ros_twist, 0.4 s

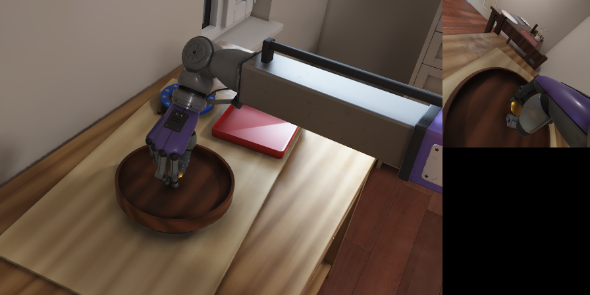R 757 -184 855, 1 -1 -100, 24 97 0, 21, tips 15 28 122, 24 64 123, 6 64 123, -8 28 65, -17 31 57. Base. Camera 572 487 1484, 12 -77 -62, -97 -23 10

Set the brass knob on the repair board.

twist: {linear: {x: -0.002, y: -0.001, z: 0.003}, angular: {x: 0.00, y: 0.00, z: 0.01}}
gripper: {position: 0.006}
thumb: {thumb_x: 0.000, thumb_y: 0.000, thumb_z: 0.000}
index: {index_x: 0.000, index_y: 0.000, index_z: 0.000}
middle: {middle_x: 0.000, middle_y: 0.000, middle_z: 0.000}
ring: {ring_x: 0.000, ring_y: 0.000, ring_z: 0.000}
little: {little_x: 0.000, little_y: 0.000, little_z: 0.000}
cmd_vel: {linear: {x: 0.000, y: 0.000}, angular: {z: 0.000}}
